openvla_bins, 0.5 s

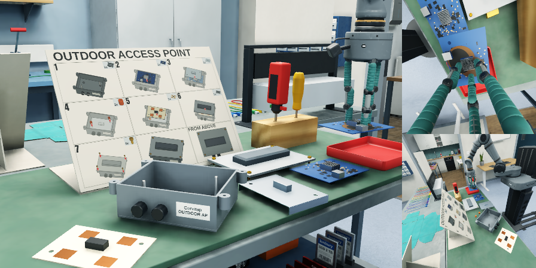R 374 -36 987, -1 97 24, -86 -13 49, 35. Camera 314, 1 -97 -24

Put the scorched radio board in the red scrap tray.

175 152 169 127 105 121 54
